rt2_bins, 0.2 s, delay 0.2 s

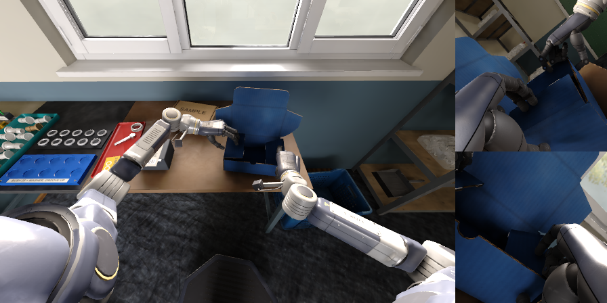R 506 -111 53, 51 2 -86, 86 4 51, 35, tips 15 14 113, 15 85 113, 6 44 69, -10 41 62, -22 40 56. L 553 87 80, 8 -57 -82, -10 81 -57, 52, tips 15 -13 125, 24 -81 125, 6 -80 125, -10 -40 66, -22 -39 59. Base. Head 10 50. Camera 107 15 574, 63 11 -77, 17 -99 0

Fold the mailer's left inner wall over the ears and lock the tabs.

0 128 128 128 128 128 128 201 128 128 128 128 128 128 128 128 128 128 128 128 128 128 128 128 128 126 129 129 128 115 128 128 128 129 129 128 128 128 128 128 128 128 128 128 128 128 128 128 128 128
